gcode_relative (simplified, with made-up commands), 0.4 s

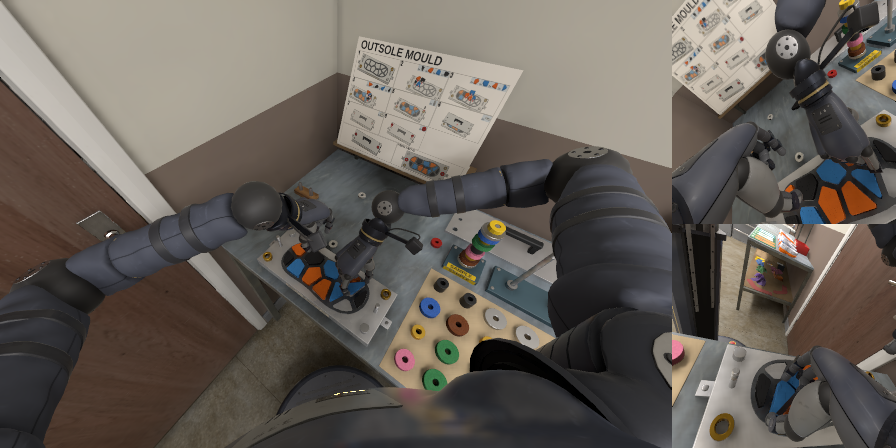R 345 -129 62, -20 -5 -98, -30 95 1, 31, tips 15 14 124, 15 76 125, 6 44 65, -10 41 58, -22 41 52. L 437 -55 174, 1 0 -100, -61 79 -1, 33, tips 14 -13 124, 15 -80 126, 6 -43 74, -10 -40 66, -21 -39 59. Base. Head -14 52. Camera 123 -18 630, 60 -15 -79, -25 -97 0

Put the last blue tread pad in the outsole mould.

T1 G91 G1 X0.3 Y1.0 Z-10.6 A0.1 B0.3 C0.9 S16.1
T2 G91 G1 X0.0 Y0.0 Z0.0 A0.0 B0.0 C0.0 S33.5
